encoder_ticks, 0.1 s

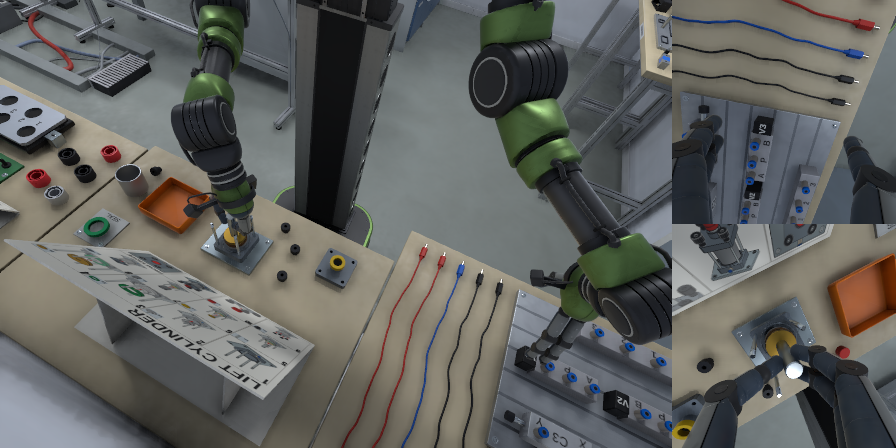R joints -26 6 86 18 -69 140, 473 -16 110, -8 -18 -98, -45 -87 19, 6, tips 0 -8 144, 12 15 146, -12 15 146. L joints 41 32 51 -27 -113 -45, 442 594 139, 0 0 -100, -100 0 0, 126, tips 0 75 145, 12 -74 147, -12 -74 147. Torso joints 845. Base. Camera 807 267 726, -56 -12 -82, -35 93 10
1756,2113,3032,2249,1263,3640,6,0,-8,144,12,15,146,-12,15,146,2512,2417,2628,1739,758,1536,126,0,75,145,12,-74,147,-12,-74,147,845,0,0,2048

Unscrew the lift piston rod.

1770,2127,3010,2351,1149,3333,0,0,9,135,12,-2,139,-12,-1,139,2512,2418,2627,1739,758,1537,126,0,75,145,12,-74,147,-12,-74,147,845,0,0,2048
